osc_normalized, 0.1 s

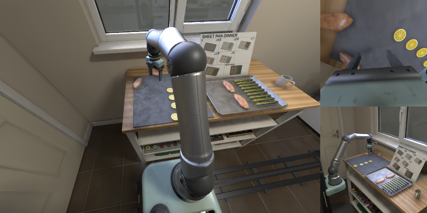R 612 81 96, -1 -1 -100, -79 -61 1, 78. Base. Head -8 51. Camera 8 139 518, 63 -9 -77, -15 -99 0

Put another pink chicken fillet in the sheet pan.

[0.047, 0.110, -0.003, -0.004, 0.001, 0.118, -0.42, 0.000, 0.000, 0.000, 0.000, 0.000]
